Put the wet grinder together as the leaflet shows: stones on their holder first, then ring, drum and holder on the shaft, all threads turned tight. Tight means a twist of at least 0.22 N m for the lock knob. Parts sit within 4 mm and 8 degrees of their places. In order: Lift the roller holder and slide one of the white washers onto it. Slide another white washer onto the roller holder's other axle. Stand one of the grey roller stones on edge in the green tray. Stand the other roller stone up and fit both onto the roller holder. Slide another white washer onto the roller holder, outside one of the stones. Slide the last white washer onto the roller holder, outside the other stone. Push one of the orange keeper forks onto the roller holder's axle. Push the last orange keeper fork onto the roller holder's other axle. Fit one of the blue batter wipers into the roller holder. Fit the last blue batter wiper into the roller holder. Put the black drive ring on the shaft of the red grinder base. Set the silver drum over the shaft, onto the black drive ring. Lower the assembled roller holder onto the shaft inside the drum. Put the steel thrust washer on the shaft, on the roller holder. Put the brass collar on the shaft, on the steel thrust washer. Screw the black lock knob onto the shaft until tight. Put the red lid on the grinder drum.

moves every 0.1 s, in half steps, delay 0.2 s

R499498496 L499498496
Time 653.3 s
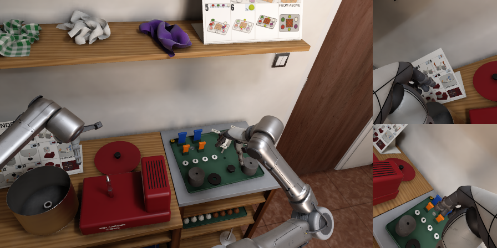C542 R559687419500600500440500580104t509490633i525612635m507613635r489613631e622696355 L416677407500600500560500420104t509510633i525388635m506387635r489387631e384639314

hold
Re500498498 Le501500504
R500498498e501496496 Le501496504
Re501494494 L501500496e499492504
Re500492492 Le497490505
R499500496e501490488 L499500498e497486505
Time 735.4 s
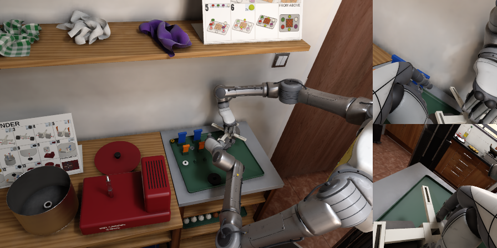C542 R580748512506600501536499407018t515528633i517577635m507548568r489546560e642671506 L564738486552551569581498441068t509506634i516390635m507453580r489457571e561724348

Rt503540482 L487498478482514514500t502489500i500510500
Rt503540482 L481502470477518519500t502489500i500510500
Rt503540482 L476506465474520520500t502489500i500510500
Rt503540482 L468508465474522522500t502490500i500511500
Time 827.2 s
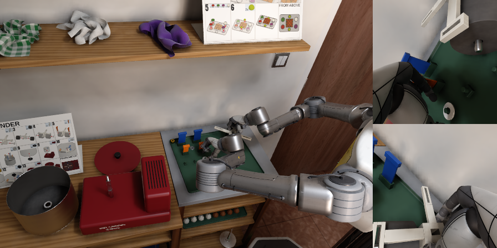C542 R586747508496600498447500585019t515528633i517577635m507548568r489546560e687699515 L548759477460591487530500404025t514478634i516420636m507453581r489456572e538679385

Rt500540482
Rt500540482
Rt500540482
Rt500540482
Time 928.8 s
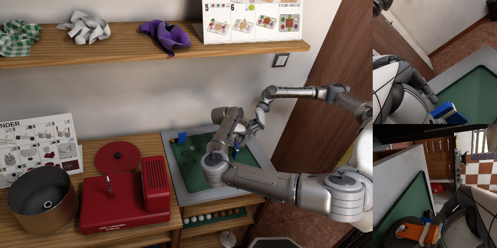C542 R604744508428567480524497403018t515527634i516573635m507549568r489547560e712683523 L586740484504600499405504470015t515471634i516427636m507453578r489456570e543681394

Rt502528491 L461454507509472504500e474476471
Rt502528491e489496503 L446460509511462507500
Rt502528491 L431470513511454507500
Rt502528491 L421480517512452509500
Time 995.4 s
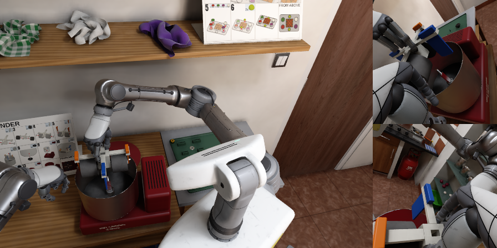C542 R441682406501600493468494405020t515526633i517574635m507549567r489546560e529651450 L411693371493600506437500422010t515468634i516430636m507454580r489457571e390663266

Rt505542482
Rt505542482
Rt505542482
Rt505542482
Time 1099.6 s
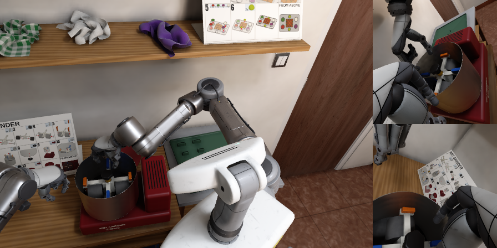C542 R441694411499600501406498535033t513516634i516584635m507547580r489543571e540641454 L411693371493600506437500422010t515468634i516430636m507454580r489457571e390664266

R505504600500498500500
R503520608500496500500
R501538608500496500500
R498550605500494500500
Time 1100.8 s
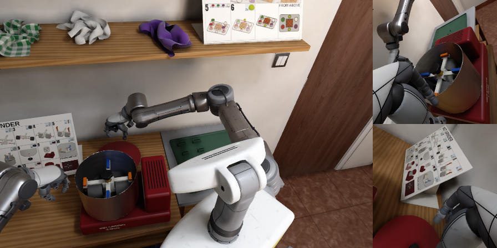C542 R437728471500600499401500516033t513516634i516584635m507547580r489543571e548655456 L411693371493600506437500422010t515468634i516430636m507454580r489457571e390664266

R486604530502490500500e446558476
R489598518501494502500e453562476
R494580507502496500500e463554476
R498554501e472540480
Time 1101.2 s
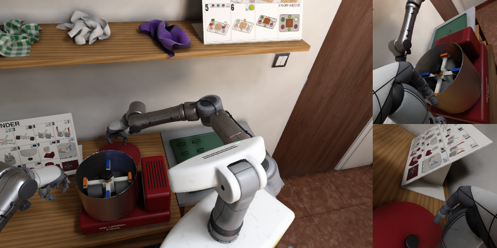C542 R434750478500600499400500509033t513516634i516584635m507547580r489543571e539667452 L411693371493600506437500422010t515468634i516430636m507454580r489457571e390664266

R500526498e483522487
hold
hold
hold
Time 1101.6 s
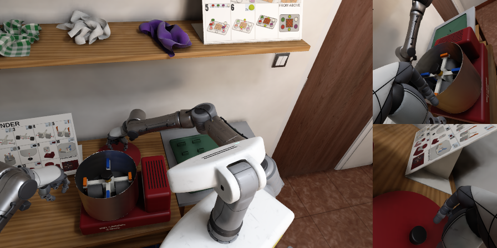C542 R434755478500600500400500509033t513516634i516584635m507547580r489543571e537672450 L411693371493600506437500422010t515468634i516430636m507454580r489457571e390664266

hold
hold
R501498496
R501498494
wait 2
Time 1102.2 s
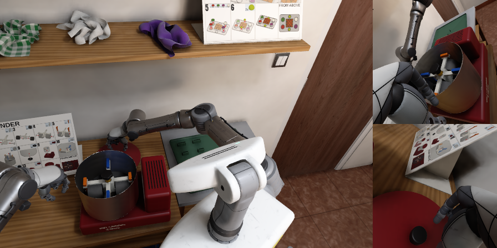C542 R433755478500600500400500509033t513516634i516584635m507547580r489543571e536672450 L411693371493600506437500422010t515468634i516430636m507454580r489457571e390664266

R503502497i500499500
R503506495t501503500i500495500
R502512490
R502518486500498502500t501503500i500495500
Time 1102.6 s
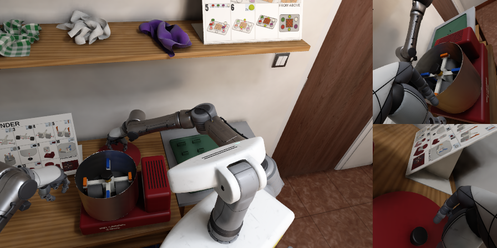C542 R433756478500600500400500509033t513516634i516584635m507547580r489543571e536672450 L411693371493600506437500422010t515468634i516430636m507454580r489457571e390664266

R502522484t501503500i500495500
R503520486i500495500
R504514491t501503501i500495500
R504508493t501503501i500495500
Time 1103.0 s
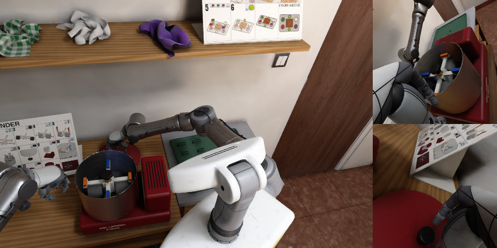C542 R433760475500600500400500508026t514520634i516577635m507547580r489543571e536675449 L411693371493600506437500422010t515468634i516430636m507454580r489457571e390664266

Rt501504500i500495500
R503500497t501505500i500495500
Rt501505500i499500500
Rt501504500i500501500
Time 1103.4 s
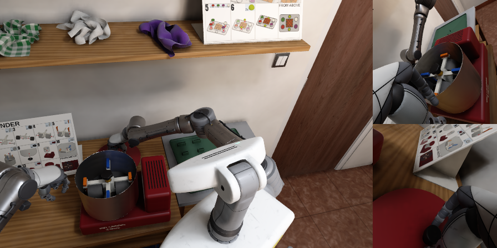C542 R433762474499600500400499508020t514524634i517572636m507547580r489543571e536676449 L411693371493600506437500422010t515468634i516430636m507454580r489457571e390664266

Rt500504499i500493498
Rt501515496i502482495m500500497r500500497
Rt502525492i504473490
Rt503528491i505472490m500500496r500500497
Rt503528491m500500497r500500497
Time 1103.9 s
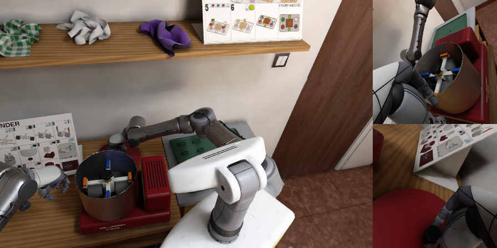C542 R433762474499600500400499508015t515527634i516570635m507547579r489543570e536677449 L411693371493600506437500422010t515468634i516430636m507454580r489457571e390664266

Rt503528491m500500497r500500497
Rt503528491m500500497r500500497
Rt503528490m500500497r500500497
Rt503528490m500500497r500501497
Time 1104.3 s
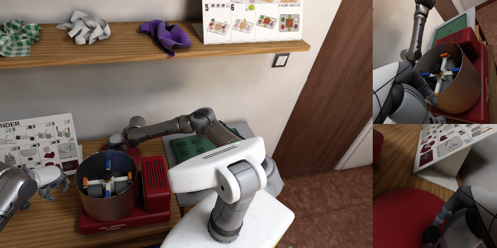C542 R433762474499600500400499508014t515528634i518569635m507548575r489543566e536677449 L411693371493600506437500422010t515468634i516430636m507454580r489457571e390664266

R502496499t503528491m500500497r500501497
R502494499t503527491i504473489m500500497
R502486499t503527491m500500497r500501498
R503476497t503527491m500501498
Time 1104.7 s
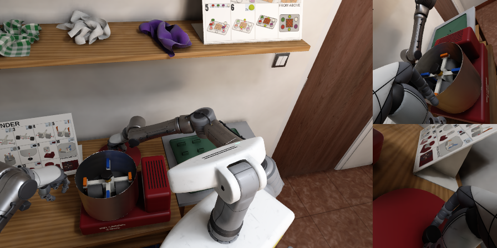C542 R433762474499600500400499508014t515528634i519569636m507548570r489544562e536676449 L411693371493600506437500422010t515468634i516430636m507454580r489457571e390664266

R502456499500502500500t503528491i498473489m500501498r500501499
R502434499500506500500t503524492i496476490r500502499e505462514
R502414500500510500500t503521494i497479492e513450516
R504398501500516500500t504524493i503477492e512446518
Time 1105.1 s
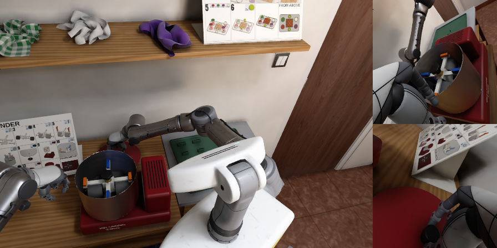C542 R433754474499600500400499510015t515528634i517569635m507549568r489546561e538671451 L411693371493600506437500422010t515468634i516430636m507454580r489457571e390664266

R501390502500524500500t504527491i504475490
R501388502500530500500t505528491i505473490
R501388502498534500500t505528491
R502388500498538500500t505528491
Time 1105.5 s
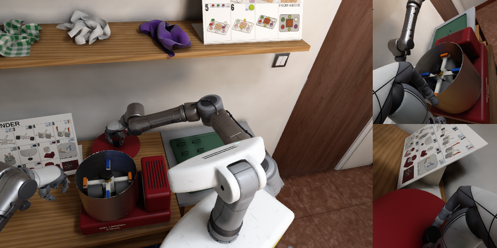C542 R433732475499600501404499526015t515528634i516569635m507549567r489547560e544660455 L411693371493600506437500422010t515468634i516430636m507454580r489457571e390664266

R504390493500538500500e497446503
R504390483500536500500e496444501
R505394470500530500500e490448498
R508402454500524498500e491448496
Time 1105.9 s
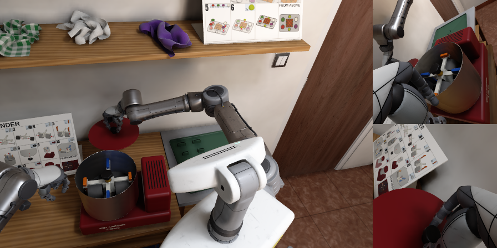C542 R433711475499600500413499549015t515528634i519569636m507549567r489547560e546648456 L411693371493600506437500422010t515468634i516430636m507454580r489457571e390664266

R510418437499518498500e487456495
R510438420499512498500e487468495
R512462406500506498500e487476495
R515484394e483484494
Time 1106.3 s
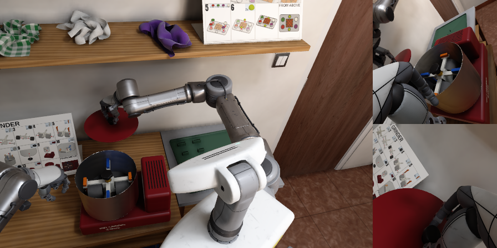C542 R435691462499600501423499564015t515528634i520569636m507549567r489547560e545639455 L411693371493600506437500422010t515468634i516430636m507454580r489457571e390664266

R514498396499500498500
R513504402
R512506412
R512504421t507528491i502473489
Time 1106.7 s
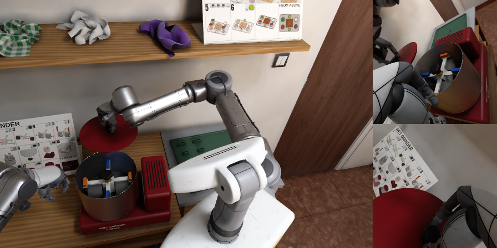C542 R437689441499600501424498565015t515528634i520569636m507549567r489547560e543637455 L411693371493600506437500422010t515468634i516430636m507454580r489457571e390664266

R511504426t507528491
R510504428t507528491
R510506430t507527491i498471488e469502490
R509508432t508527491i498471487e466498487
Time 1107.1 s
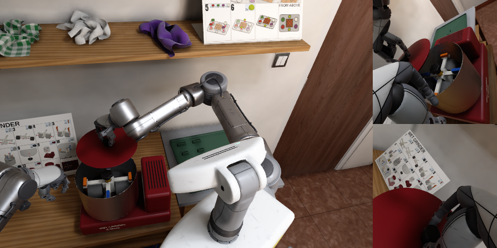C542 R439690425499600501424499565014t515529634i524569636m507549567r489547560e538638453 L411693371493600506437500422010t515468634i516430636m507454580r489457571e390664266

R509512434t509527491
R508514438t509528490
R507514450t510528490i505474490
R507510465t510528491
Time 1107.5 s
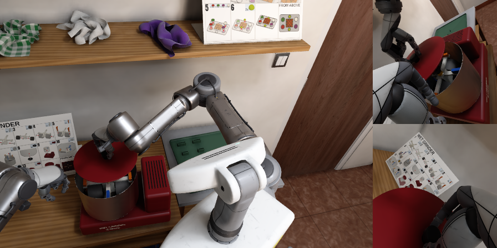C542 R440693412499600501424499565015t515528634i516569635m507549567r489547560e530638450 L411693371493600506437500422010t515468634i516430636m507454580r489457571e390664266

R505504481t510528491
R504500493t509528491
Rt509528490
R504498499t509528490
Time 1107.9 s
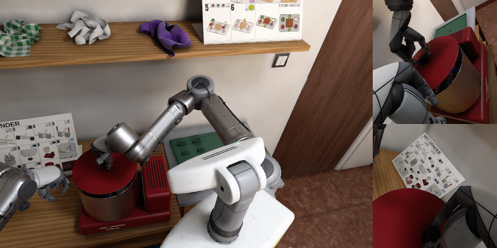C542 R440695406499600500424499565015t515528634i517570636m507549567r489547560e527639449 L411693371493600506437500422010t515468634i516430636m507454580r489457571e390664266

Rt509528490
Rt509528491
Rt509527491
R504498501t509527491
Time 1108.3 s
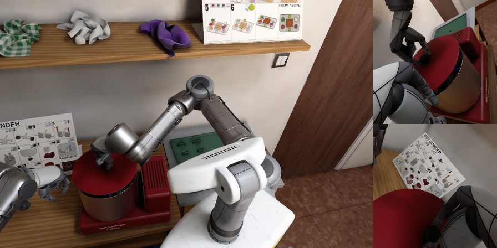C542 R441695406499600500424500565014t515529634i517570636m507549567r489547560e527639449 L411693371493600506437500422010t515468634i516430636m507454580r489457571e390664266

Rt509527491
Rt509527491
R504496501t509527491
Rt509527491
Rt509527491
R504500499t509527491
R504504499501500502500t509527491
R505510497t509527491
R505514497t509527491
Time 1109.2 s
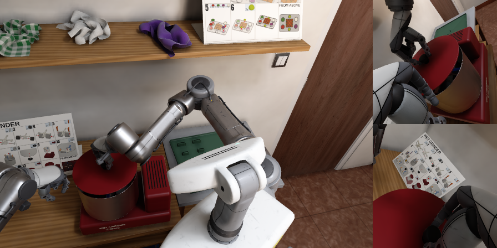C542 R441695406499600500424499565014t515529634i517570636m507549567r489547560e528640449 L411693371493600506437500422010t515468634i516430636m507454580r489457571e390664266

R503514497500500502500t509527491
R502514499t509527491
R504514499t509527491
R504512501t507521494i503479493
